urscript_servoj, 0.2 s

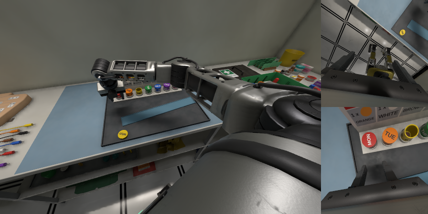R joints 76 21 -80 73 -123 84 -109, 594 -123 81, 33 -11 -94, -33 -94 0, 45. L joints 145 43 -104 113 -44 98 -112, 305 154 374, 0 0 -100, 0 -100 0, 110. Torso joints 407. Base. Head -37 46. Camera 105 -48 462, 56 -42 -72, -60 -80 0
servoj([1.3350, 0.3635, -1.4029, 1.2680, -2.1418, 1.4604, -1.9042]) # right
rq_move(151) # right
servoj([2.5272, 0.7526, -1.8089, 1.9679, -0.7739, 1.7144, -1.9509]) # left
rq_move(0) # left
set_torso([0.407])
set_base([0.000, 0.000, 0.0000])
set_head([-0.6398, 0.8001])

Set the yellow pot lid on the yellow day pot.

servoj([1.3009, 0.4150, -1.4219, 1.5030, -2.1640, 1.5349, -1.7179]) # right
rq_move(121) # right
servoj([2.5270, 0.7530, -1.8093, 1.9693, -0.7747, 1.7137, -1.9505]) # left
set_base([0.000, 0.000, 0.0003])
set_head([-0.6382, 0.7993])
